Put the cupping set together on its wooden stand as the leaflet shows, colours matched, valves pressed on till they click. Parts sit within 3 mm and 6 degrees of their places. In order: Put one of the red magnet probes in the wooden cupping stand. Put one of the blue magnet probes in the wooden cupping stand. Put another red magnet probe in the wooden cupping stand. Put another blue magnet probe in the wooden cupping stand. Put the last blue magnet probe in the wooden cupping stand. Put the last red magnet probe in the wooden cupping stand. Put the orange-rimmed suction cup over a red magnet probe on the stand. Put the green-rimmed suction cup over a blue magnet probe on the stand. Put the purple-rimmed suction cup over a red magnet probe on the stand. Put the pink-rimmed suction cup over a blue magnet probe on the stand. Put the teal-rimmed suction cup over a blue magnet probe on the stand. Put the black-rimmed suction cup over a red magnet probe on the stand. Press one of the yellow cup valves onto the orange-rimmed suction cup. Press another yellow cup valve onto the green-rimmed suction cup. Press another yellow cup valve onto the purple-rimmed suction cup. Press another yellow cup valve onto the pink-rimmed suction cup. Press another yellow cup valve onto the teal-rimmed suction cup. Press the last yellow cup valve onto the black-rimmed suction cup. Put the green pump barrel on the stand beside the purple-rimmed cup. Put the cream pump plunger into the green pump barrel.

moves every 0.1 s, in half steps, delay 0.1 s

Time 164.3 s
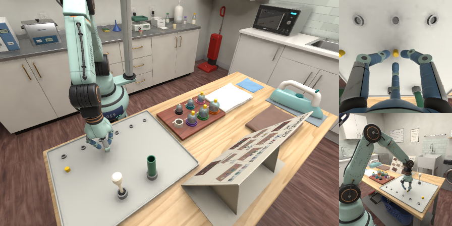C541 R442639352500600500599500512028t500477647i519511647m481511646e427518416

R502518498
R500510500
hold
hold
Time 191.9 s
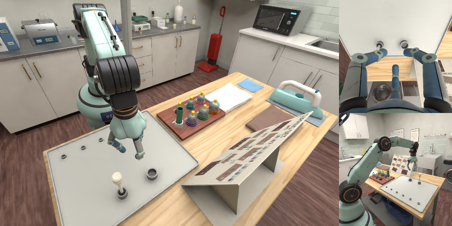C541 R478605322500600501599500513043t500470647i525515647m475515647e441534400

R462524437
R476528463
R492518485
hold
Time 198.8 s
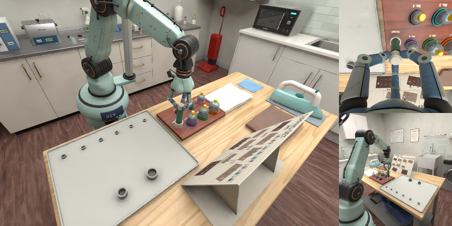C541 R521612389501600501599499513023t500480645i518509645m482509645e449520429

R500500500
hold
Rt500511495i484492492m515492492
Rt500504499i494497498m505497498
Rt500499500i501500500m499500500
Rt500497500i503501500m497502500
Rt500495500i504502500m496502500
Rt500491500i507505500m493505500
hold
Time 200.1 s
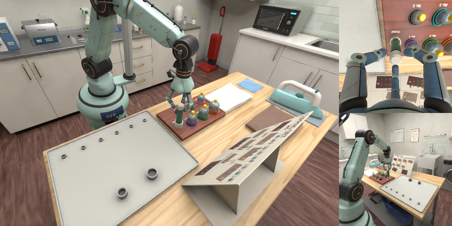C541 R521611389501600501599499513045t500470646i526515646m473515647e449520429

R493436505t500485500i513508501m487508500
R481418511t500486500
R461420524
R440432535
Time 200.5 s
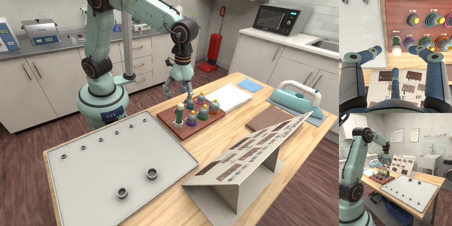C541 R518596391502600501599498513071t500456647i537521647m462522647e445517432

R429454541
R427470541
R440484535
R459492524
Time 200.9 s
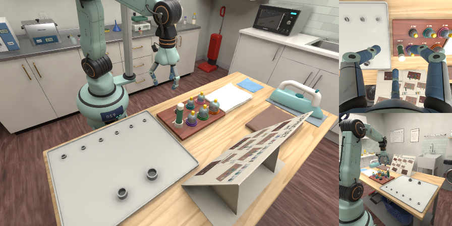C541 R504587400502600500599498513074t500455647i539522647m461523647e430509441

R479498511
hold
hold
R500500500
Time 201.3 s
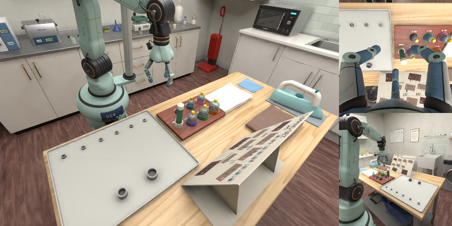C541 R500587402501600501599498513074t500455647i539522647m461523647e424508444

hold
hold
hold
hold
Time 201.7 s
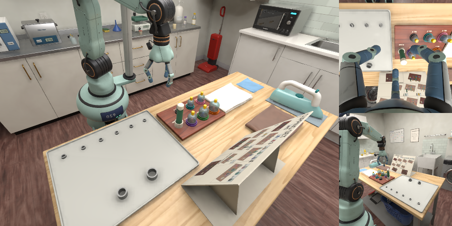C541 R500587402501600501599499513074t500455647i539522647m461523647e424508444

hold
hold
hold
hold
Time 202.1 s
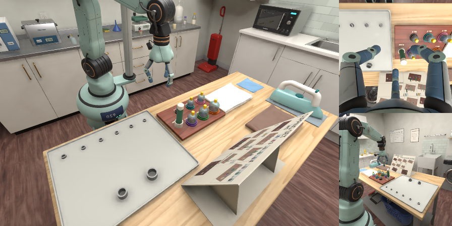C541 R500587402501600501599499513074t500455647i539522647m461523647e424508444

done
